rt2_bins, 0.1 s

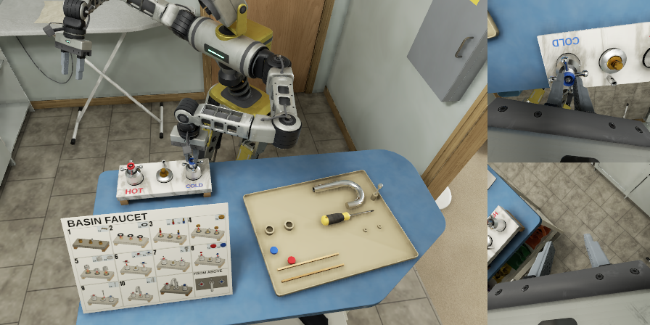R 498 -318 297, 46 12 -88, 24 -97 0, 52. L 415 161 147, 0 0 -100, 48 -88 0, 18. Base. Camera 922 748 1040, -52 -38 -76, -63 77 5

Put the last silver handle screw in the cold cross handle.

0 128 128 128 128 128 128 135 128 128 129 128 128 128 203 128 128 128
